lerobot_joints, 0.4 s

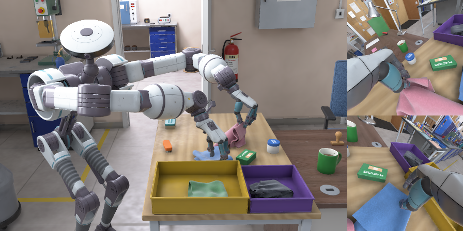R joints 138 11 -106 93 66 -77 104, 800 150 52, -2 8 -100, 96 -27 -4, 43, tips 21 26 153, 30 89 155, 7 90 155. L joints 140 73 -103 109 64 -64 66, 778 424 101, 5 -12 -99, -93 -36 0, 0, tips 21 -39 153, 31 -58 154, 6 -57 152. Torso joints 281. Base. Camera 1523 -931 757, -62 69 -37, 75 66 -3
{"right_j1.pos": 138.3, "right_j2.pos": 11.2, "right_j3.pos": -106.3, "right_j4.pos": 92.6, "right_j5.pos": 66.0, "right_j6.pos": -77.3, "right_j7.pos": 103.8, "right_grip.pos": 36, "right_thumb_x.pos": 21.3, "right_thumb_y.pos": 26.4, "right_thumb_z.pos": 153.4, "right_index_x.pos": 29.6, "right_index_y.pos": 89.2, "right_index_z.pos": 154.6, "right_middle_x.pos": 6.5, "right_middle_y.pos": 90.3, "right_middle_z.pos": 154.5, "left_j1.pos": 139.8, "left_j2.pos": 72.7, "left_j3.pos": -102.5, "left_j4.pos": 108.8, "left_j5.pos": 64.3, "left_j6.pos": -64.4, "left_j7.pos": 66.3, "left_grip.pos": 0, "left_thumb_x.pos": 21.4, "left_thumb_y.pos": -39.2, "left_thumb_z.pos": 153.1, "left_index_x.pos": 31.2, "left_index_y.pos": -58.2, "left_index_z.pos": 153.5, "left_middle_x.pos": 5.7, "left_middle_y.pos": -56.6, "left_middle_z.pos": 152.5, "t1.pos": 280.7, "forward.pos": 0.0, "left.pos": 0.0, "turn_left.pos": 0.0}

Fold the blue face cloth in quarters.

{"right_j1.pos": 140.5, "right_j2.pos": 11.4, "right_j3.pos": -105.8, "right_j4.pos": 92.4, "right_j5.pos": 68.4, "right_j6.pos": -77.6, "right_j7.pos": 102.4, "right_grip.pos": 36, "right_thumb_x.pos": 21.4, "right_thumb_y.pos": 26.2, "right_thumb_z.pos": 153.2, "right_index_x.pos": 29.8, "right_index_y.pos": 89.6, "right_index_z.pos": 154.7, "right_middle_x.pos": 6.3, "right_middle_y.pos": 89.0, "right_middle_z.pos": 154.5, "left_j1.pos": 138.5, "left_j2.pos": 71.4, "left_j3.pos": -103.3, "left_j4.pos": 107.6, "left_j5.pos": 61.6, "left_j6.pos": -65.5, "left_j7.pos": 70.0, "left_grip.pos": 0, "left_thumb_x.pos": 24.8, "left_thumb_y.pos": -68.2, "left_thumb_z.pos": 143.1, "left_index_x.pos": 28.7, "left_index_y.pos": -42.7, "left_index_z.pos": 145.7, "left_middle_x.pos": 7.0, "left_middle_y.pos": -51.1, "left_middle_z.pos": 148.9, "t1.pos": 280.2, "forward.pos": 0.0, "left.pos": -0.1, "turn_left.pos": 0.0}
